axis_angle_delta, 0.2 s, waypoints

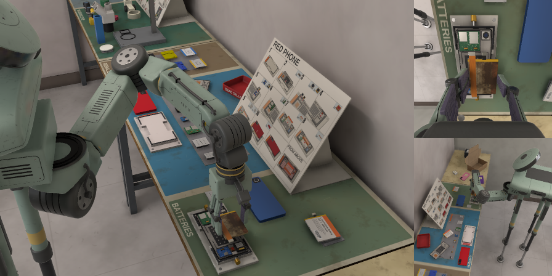R 589 -39 64, 0 0 -100, 98 17 0, 57. Base. Camera 396 -901 889, 14 82 -56, 98 -18 -3

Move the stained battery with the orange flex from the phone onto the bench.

position: 8.7 -2.2 -0.8; rotation: 0.14 -0.39 -0.91 0.4; gripper: 4.8
base: 0.0 0.0 0.0
